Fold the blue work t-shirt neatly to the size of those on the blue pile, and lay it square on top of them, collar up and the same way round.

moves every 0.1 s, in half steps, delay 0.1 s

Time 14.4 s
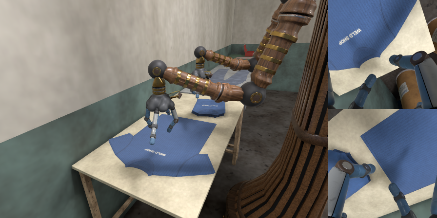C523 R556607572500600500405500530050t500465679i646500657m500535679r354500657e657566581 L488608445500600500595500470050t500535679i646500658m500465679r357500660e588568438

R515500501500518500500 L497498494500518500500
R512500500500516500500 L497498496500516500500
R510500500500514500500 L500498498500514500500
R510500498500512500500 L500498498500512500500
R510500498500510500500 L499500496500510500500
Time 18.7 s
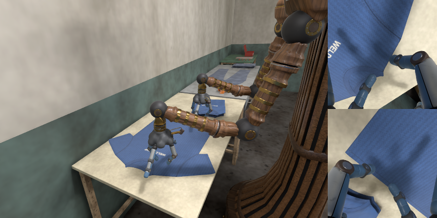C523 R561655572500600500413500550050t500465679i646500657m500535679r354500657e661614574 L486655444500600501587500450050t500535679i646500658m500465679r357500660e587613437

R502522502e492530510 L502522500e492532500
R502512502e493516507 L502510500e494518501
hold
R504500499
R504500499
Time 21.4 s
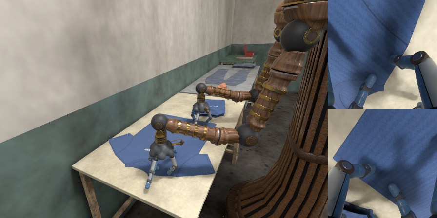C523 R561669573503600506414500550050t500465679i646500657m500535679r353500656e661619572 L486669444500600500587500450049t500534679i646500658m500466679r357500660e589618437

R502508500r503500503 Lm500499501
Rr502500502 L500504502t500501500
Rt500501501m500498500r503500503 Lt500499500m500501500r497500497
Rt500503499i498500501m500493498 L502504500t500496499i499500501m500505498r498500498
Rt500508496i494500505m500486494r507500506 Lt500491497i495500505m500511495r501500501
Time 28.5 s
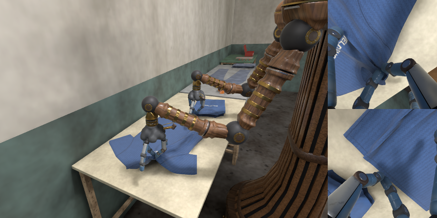C523 R552648578500600500413500550000t500492679i632500668m500508679r368500667e650612586 L477648449500600500587500450000t500510675i615500677m500491673r384500677e575612434

R504500499t500484501i507500496m500517501r494500496
R506504497t500467503i514500490m500530502r490500493
R507506497t500472500i513500490m500533501r490500493
R509508494t500480499i509500493m500524500r492500494
R509512494t500492498m500512499r495500496
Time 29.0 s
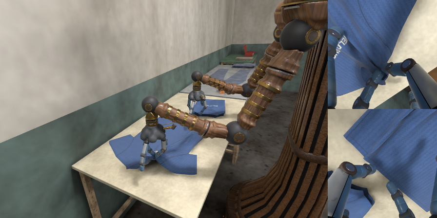C523 R553649578500600500413500550057t500461680i643500660m500537680r358500661e651613585 L477648449500600500587500450000t500510675i615500677m500491673r384500677e575612434

R511516494
R513518493
R513518491
R514518489t500501500m500499500
R515518491
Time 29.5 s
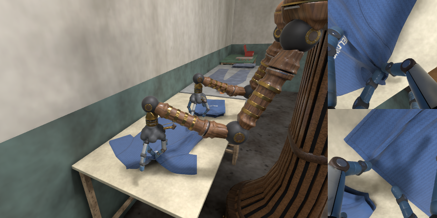C523 R555654575500600500413500550070t500455679i646500658m500545679r355500658e655616580 L477648449500600500587500450000t500510675i615500677m500491673r384500677e575612434

R513518493
R513518491
R515518493
R515520491
R513518491
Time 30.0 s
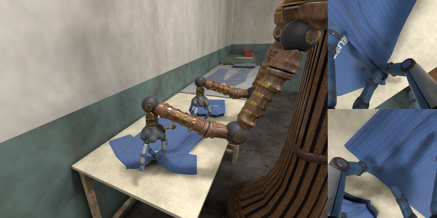C523 R558660573500600500413500550068t500456679i646500658m500544679r355500658e659618575 L477648449500600500587500450000t500510675i615500677m500491673r384500677e575612434

R513516493
R513514493
R511512494e507502495
R509510494
R506508499
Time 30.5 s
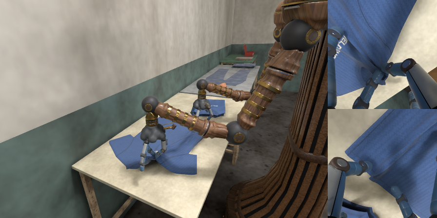C523 R561664571500600500413500550068t500456679i646500658m500544679r355500658e662620570 L477648449500600500587500450000t500510675i615500677m500491673r384500677e575612434

R504504499
R504502499
R504506499
R504510499
R502512500
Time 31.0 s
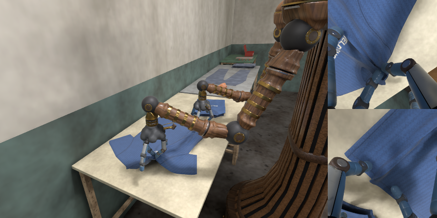C523 R561666571500600500413500550068t500456679i646500658m500544679r355500658e663620569 L477648449500600500587500450000t500510675i615500677m500491673r384500677e575612434

R502514502
R502516502
R502516502
R502514502
Rr504501504 L502496502
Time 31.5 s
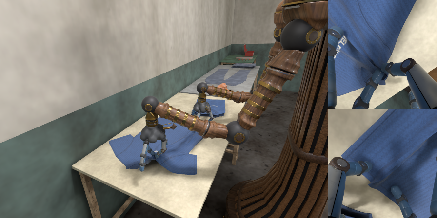C523 R561669571501600502413500550068t500456679i646500658m500543679r350500654e663620568 L477648448500600500587500450000t500510675i615500677m500491673r384500677e575612434

R505508503r505501505
Rr506501506
R502508502m500501500r507500506
Rr507500506
R502504500
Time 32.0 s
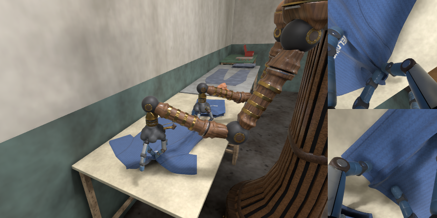C523 R561669571501600503413500550067t500457678i646500658m500543678r351500654e663620568 L477648449500600500587500450000t500510675i615500677m500491673r384500677e574612434

R502498500t500499501m499501501r508500507
R502490498
R501486496r507500506
R501490496496502503500r503500503
R499494494498506502500r497500498
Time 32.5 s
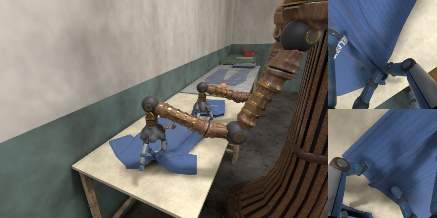C523 R561667570500600501413500550069t500456679i646500658m500544679r358500661e663621568 L477648449500600500587500450000t500510675i615500677m500491673r384500677e575612434

R498498492498508500500r496500497
R498500492498510500500
R498500492500510500500r499500499
R498500492500508500500
R499502494500506500500
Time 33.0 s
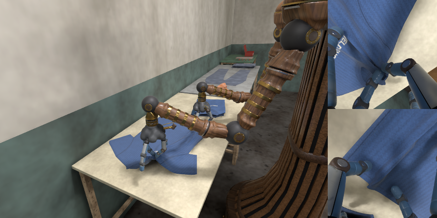C523 R560667568500600500418500557069t500456679i646500658m500544679r355500658e661620568 L477648449500600500587500450000t500510675i615500677m500491673r384500677e575612434

R502506498
R504508499r498500498
R504508499
R502508500
R502508502
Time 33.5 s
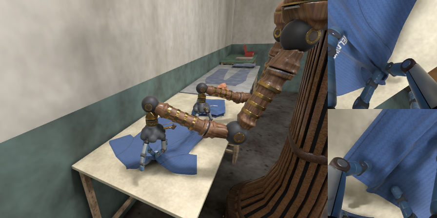C523 R560669567501600500419501559069t500456679i646500658m500544679r356500659e662621567 L477648449500600500587500450000t500510675i615500677m500491673r384500677e575612434

R502508502t500501500
Rm501500500
Rt500501500
hold
R502508502500500502500r498500498
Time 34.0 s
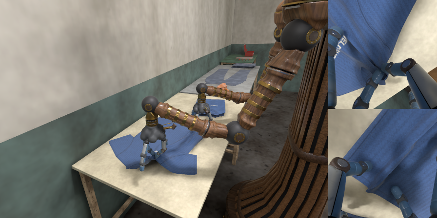C523 R560669567501600500419501559067t500457679i646500658m500544678r356500659e661621567 L477648449500600500587500450000t500510675i615500677m500491673r384500677e574612434

Rt500503499m500497499
Rt500507498i497500502m500490497r501500500
Rt500511496i493500506m500484495r504500503
Rt500511496i492500506m500484494r507500506
Rt500512496i492500506m500483493r506500504
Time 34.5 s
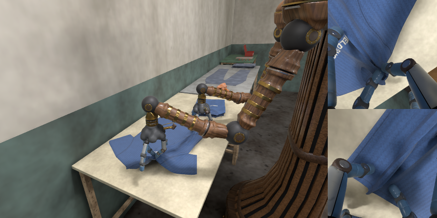C523 R560670567500600500419501559042t500468675i640500663m500530674r364500666e662621566 L477648449500600500587500450000t500510675i615500677m500491673r384500677e574612434

R502500500t500507499i492500506m500490497r505500503
Rt500501501i492500505m500499501r505500503
Rt500497503i492500505m500505505r508500505
Ri492500505m500507505r508500505
Rt500496503i494500504m500506504
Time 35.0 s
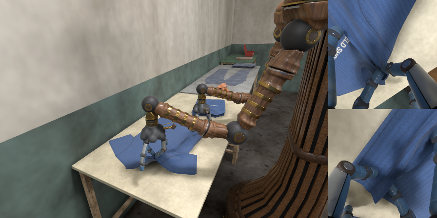C523 R560670567500600500419500559032t500473675i628500671m500525675r374500673e662621566 L477648449500600500587500450000t500510675i615500677m500491673r384500677e575612434

Rt500495503i502500499m500506503r496500498
Rt500492503i514500491m500509503r486500491
Rt500490503i516500489m500510503r482500487
Rt500491503i513500490m500510503
Rt500492503m500509503r491500492
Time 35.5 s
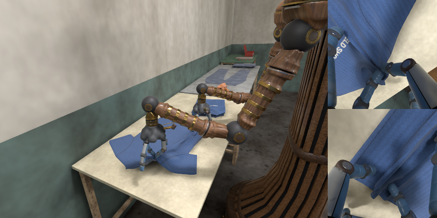C523 R560670567500600500419500559047t500466677i640500663m500533677r359500662e662621566 L477648449500600500587500450000t500510675i615500677m500491673r384500677e575612434

Rt500496502i506500495m500503502
Rt500501500i504500497m500497499r497500497
Rt500505498i499500501m500492497r502500501
Rt500506498i492500506m500490496r506500505
Rt500506498i491500507m500490496r506500504
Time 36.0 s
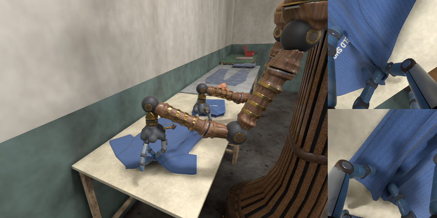C523 R560670567500600500419500559038t500470676i640500663m500528675r363500665e662621566 L477648449500600500587500450000t500510675i615500677m500491673r384500677e575612434

Rt500508497i492500506m500487495r504500503
Rt500510496i492500505m500485493r504500503
Rt500509496i492500505r507500505
Rt500504499i492500505m500495499r504500503
Rt500498503i492500505m500503504
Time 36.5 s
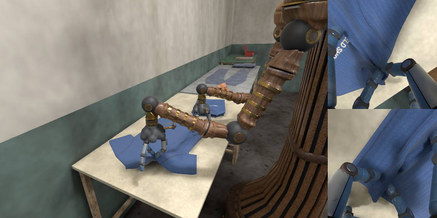C523 R560670567500600500419500559009t500482671i628500671m500511668r371500671e662621566 L477648449500600500587500450000t500510675i615500677m500491673r384500677e575612434

Ri492500504m500505505
Rt500499502m500504504
Ri501500500m500503503r498500499
Rt500498502i513500492m500507504r494500496
Rt500494503i518500489m500510505r487500489
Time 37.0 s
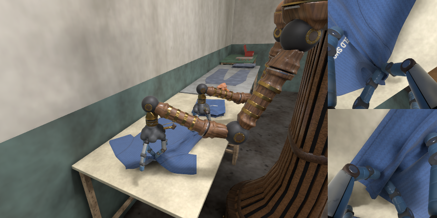C523 R560670567500600500419500559017t500481675i625500673m500518675r370500670e662621566 L477648449500600500587500450000t500510675i615500677m500491673r384500677e575612434

Rt500493503i516500489m500510504r487500490
Rt500492504i512500490m500510504r489500491
Ri507500493m500507503
Rt500497502m500501501r495500495
Rt500502499i504500497m500494497r499500499
Rt500506497i499500501m500488494r503500503
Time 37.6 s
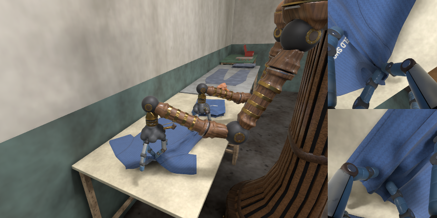C523 R560670567500600500419500559029t500476677i640500663m500524677r358500661e662621566 L477648449500600500587500450000t500510675i615500677m500491673r384500677e575612434

Rt500507497i495500504m500488494r506500505
Rt500510495i493500506m500484491r506500505
Rt500511494i493500505m500484491r507500505
Rt500511494i494500504m500485491r506500504
Rt500509495i497500502r505500503
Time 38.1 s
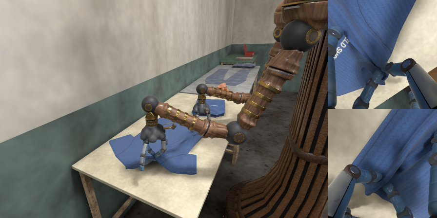C523 R560670567500600500419500559000t500487672i631500669m500507669r367500668e662621566 L477648449500600500587500450000t500510675i615500677m500491673r384500677e575612434

Rt500511494m500487491r506500504
Rt500512493i502500499m500485490r506500504
Rt500514492m500484490r506500503
Rt500515492m500484491r502500501
Rt500516492m500482490r502500501
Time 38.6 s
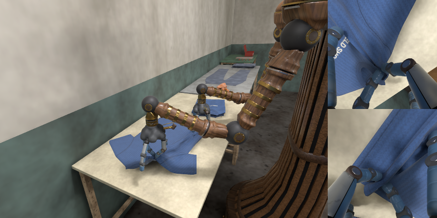C523 R560670567500600500419500559000t500487674i629500671m500506669r376500674e662621566 L477648449500600500587500450000t500510675i615500677m500491673r384500677e575612434

Rt500518490m500480488r503500502
Rt500519488m500478485r503500501
Rt500520487m500477484
Rr501500500
Rr504500501
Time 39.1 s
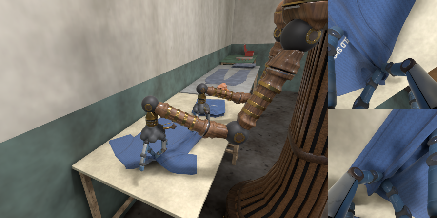C523 R560670567500600500419500559000t500488676i629500671m500507673r379500675e662621566 L477648449500600500587500450000t500510675i615500677m500491673r384500677e575612434

Rm500476482r504500502
Rr504500502
hold
hold
R502500502
R502498502
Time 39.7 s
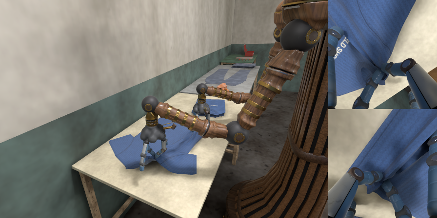C523 R559670567500600500419500559000t500488676i629500671m500507673r384500677e662621566 L477648449500600500587500450000t500510675i615500677m500491673r384500677e575612434

R500494502
R499490504
R499486504e492494522 L502496500
R497482507498498502500e492494524
R495476507 L502496500502500502500
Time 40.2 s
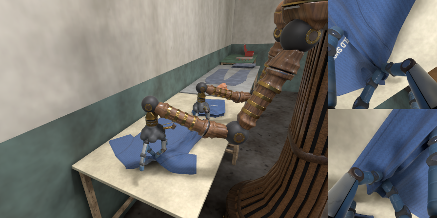C523 R558667568499600500419500558000t500488676i629500671m500507673r384500677e661620569 L477648449500600500587500450000t500510675i615500677m500491673r384500677e574612434

R494474509498498502500 L500496500
R492470510 L500494500502500500500
R492468510498498502500 L500494500502500500500e492494491
R490466510 L498492500e491494485
R488466511498498502500 L498490498502500502500e491496483
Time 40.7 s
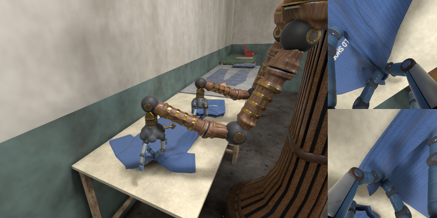C523 R555659571498600499418499557000t500488676i629500671m500507673r384500677e657618575 L476647449500600502587501450000t500510675i615500677m500491673r384500677e574611432

R488468511498498502500 L498490500504500501500e491496483
R488468512498498502500 L498490502e489494484
R486466513498498502500 L498490500502500500500e489492484
R486466513498498502500 L498490500504500499500e489492486
R486466511498498502500 L498488502e489492488
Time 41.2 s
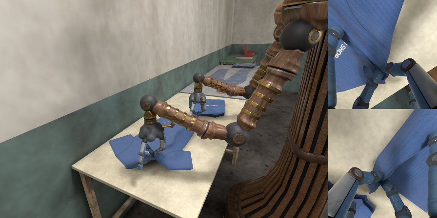C523 R551649574496600498417498555000t500488676i629500671m500507673r384500677e652614583 L475645449500600505587503450000t500510675i615500677m500491673r384500677e572610428

R486466511498498502500 L498488502502500502500e489492488
R484466511498498502500 L496486503e490494492
R484466513501498504500 L496486503504500501500
R484466513501498504500 L495484505504500501500
R484466511499500504500 L491482506503500504500
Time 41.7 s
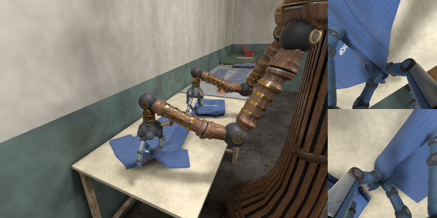C523 R546640577493600498416496554000t500488676i629500671m500507673r384500677e647610589 L473642450499600508587505450000t500510675i615500677m500491673r384500677e570609426

R482466514499500504500 L489478506503500504500
R480468514501498504500 L489476506504500501500
R480468514501498504500 L485476509504500501500e476484492
R480466514501500506500 L484474511503500504500e476482490
R480466514501500506500 L482470512503500504500e474482493
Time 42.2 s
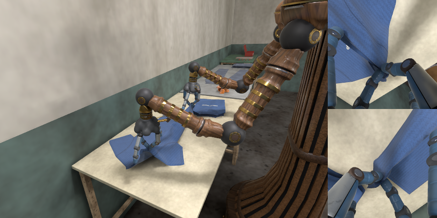C523 R539631581489599498416492553000t500488676i629500671m500507673r384500677e641606594 L469636452497599511586508450000t500510675i615500677m500491673r384500677e565606424

R480466514499498504500 L480466510e471480496
R478466514499498504500e475474527 L478466512504500501500e469478498
R476466515501498504500e477468537 L476466515505500503500e469478500
R476466515501498504500e476462545 L474464515505500503500e467478500
R476466515499500504500e479458547 L474460515
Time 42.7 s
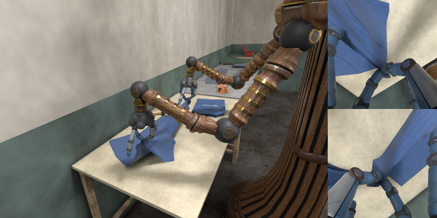C523 R532622584486599498415489551000t500488676i629500671m500507673r384500677e635598602 L462627456495599514586511451000t500510675i615500677m500491673r384500677e558601424

R477464517499500504500e481454547 L472458516503500504500
R475466517499498506500e481452547 L471458518503500504500
R475466517e480450545 L471456516505500503500
R475466517499498504500e478448543 L471456518
R476468515499498504500e481448540 L473458518503500504500
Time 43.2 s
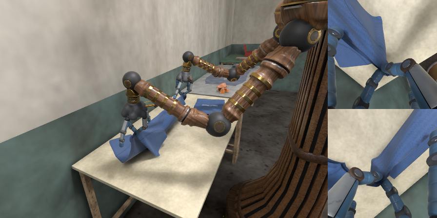C523 R524613589482598498415486551000t500488676i629500671m500507673r384500677e630585615 L453615461493598517586514451000t500510675i615500677m500491673r384500677e548593425

R478472512499500504500e483452536 L474462515503498504500
R482474512501500504500e485458527 L478466512
R486478511501498504500e487468519 L482470512502500502500
R489482508e488478511 L485474509
R493486505e489486504 L489480506
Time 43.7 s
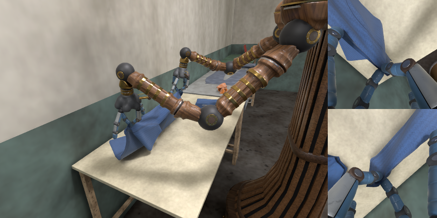C523 R519607592480598499415483550000t500488676i629500671m500507673r384500677e627575622 L446607465492598518586516452000t500510675i615500677m500491673r384500677e542586427

R494490503498500502500 L495488505500500502500
R498494502 L496490503
hold
hold
R502498500
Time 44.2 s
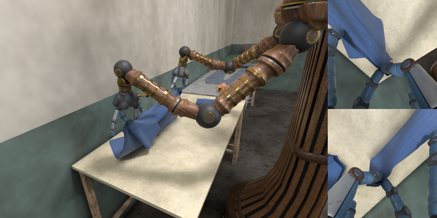C523 R518606592479598498415483550000t500488676i629500671m500507673r384500677e626574622 L445606465491598519586517452000t500510675i615500677m500491673r384500677e540585427

hold
hold
hold
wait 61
R506500499 L506498499
R510500498 L509500496500500502500
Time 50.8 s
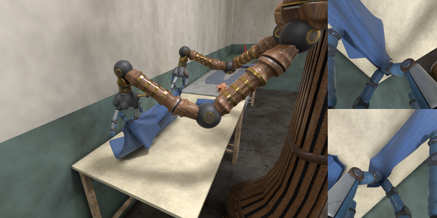C523 R518606592479598498415483550000t500488676i629500671m499507673r384500677e626574622 L445606465491598519586517452000t500510675i615500677m500491673r384500677e541585427

R517502495502500502500 L517502493502500502500
R522504490503500504500 L522504490503500504500
R530508486503500504500 L528508484
R534510485503500504500 L531510482503500504500
R535514483501500504500 L535512481503500506500
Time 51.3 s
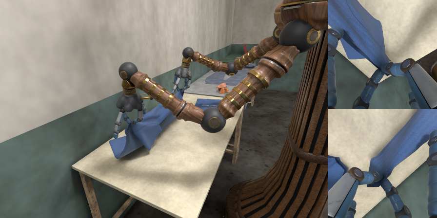C523 R524608589476597500416479550000t500488676i629500671m499507673r384500677e632579621 L450608462488597521585521452000t500510675i615500677m500491673r384500677e547592425

R535516483503500504500 L535514481
R535518483503500504500e528522497 L533516481503500504500
R534518485503502504500e530522496 L533518483503500504500
R533520483503500504500e531526492 L533520481503500504500
R533522483503500506500e533526490 L533522481503500506500
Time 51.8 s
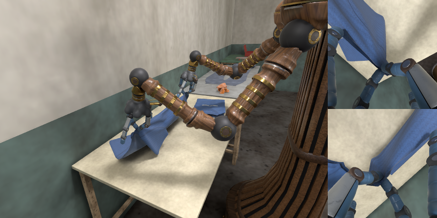C523 R532613584472596503417474549000t500488676i629500671m499507673r384500677e641587619 L459613456484596523584526453000t500510675i615500677m500491674r384500677e558601423

R535524483 L533524483
R535524483503500504500 L535524483501498504500
R533528483503500506500 L533526483503500506500
R533530483503500506500 L533528481503500506500
R533530483503500504500 L533530481503500504500
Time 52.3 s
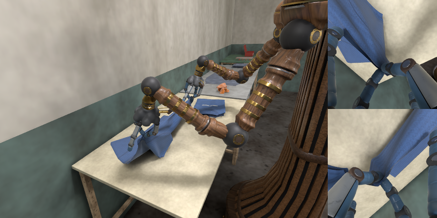C523 R541621580467594505418469549000t500488676i629500671m499507673r384500677e652596615 L468621451478594526583532454000t500510675i615500677m500491674r384500677e571609422

R533532483503500504500e538522486 L533532483503500504500
R533534483503502504500e542522486 L533534483501498504500
R533534481503502504500e542524484 L533534483501498506500
R528528484503500504500 L528530484
R522522488503500504500 L522524490503500504500
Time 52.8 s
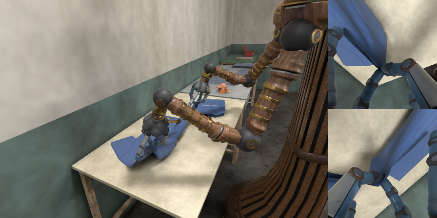C523 R549630575463593508420464548000t500488676i629500671m499507673r384500677e664602610 L476630447474593527582536456000t500510674i615500677m500491674r384500677e585616424

R517516493 L515516493
R511510496 L511508496
R506504499 L506502497
hold
hold
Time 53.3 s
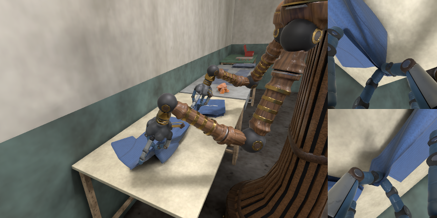C523 R551633574463592509420463548000t500488676i629500671m499507673r384500677e667603609 L478633446474592528582537456000t500510674i615500677m500491674r384500677e589617425

hold
hold
hold
R502498500500500502500
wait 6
R506502499 L506500499500500502500
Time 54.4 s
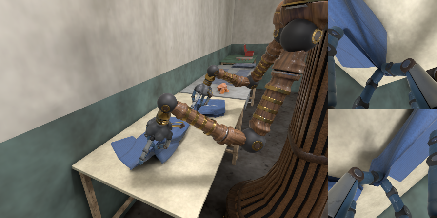C523 R551633574462592509421463548000t500488676i629500671m499507673r384500677e667603609 L478633446474592528582537456000t500510674i615500677m500491674r384500677e588617425

R507506497 L507504497
R513512495 L513512493
R519518492500500502500 L518518490500500502500
R524526487502500502500 L522524488
R528530486502500502500 L528530486501500504500
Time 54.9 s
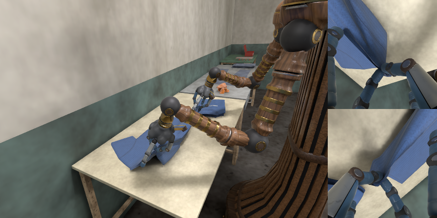C523 R555638572461592510421462548000t500488676i629500671m499507673r384500677e672605607 L481638444472592529581538456000t500510674i615500677m500491674r384500677e594619426

R530532486502500502500 L529532484
R532532486502500502500 L529532484501498504500
R532530486502500502500 L529530484
R531530484502500502500 L531530484498500502500
R531530484502500502500 L531530482499500504500
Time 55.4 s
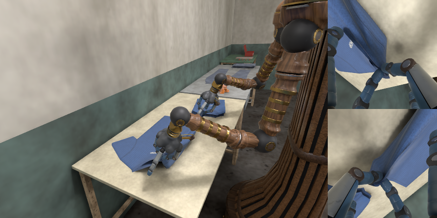C523 R563647567460591512422459547000t500488676i629500671m499507673r384500677e681605607 L489647439469591529580541456000t500510674i615500677m500491674r384500677e606622431

R531530484 L531530484
R533528483502500502500 L533528483500498502500
R533528481502500502500 L533528481501498504500
R533528481502502502500 L533528481
R533528481 L533528483498500502500
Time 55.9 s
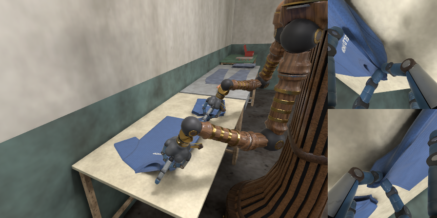C523 R571655563458589515423456547000t500488676i629500671m499507673r384500677e688604608 L498655434466589529579544457000t500510674i615500677m500491674r384500677e618624435

R533526481502500502500 L533526481498500502500
R533526481 L533526481499500504500
R535526481502500500500 L535526481
R535524481502500500500 L535526481500498502500
R529520482502500502500 L529520484500498502500
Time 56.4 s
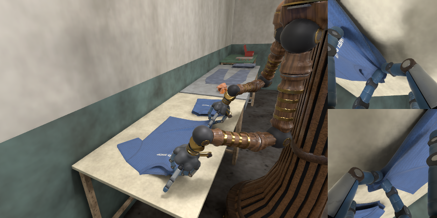C523 R580663557457589517424454546000t500488676i629500671m499507673r384500677e693602609 L506663429464589529578546457000t500510674i615500677m500491674r384500677e628624441

R524516487 L524516487500500502500
R517510493502500500500 L517510491
R511506494 L511506494
L506502497
hold
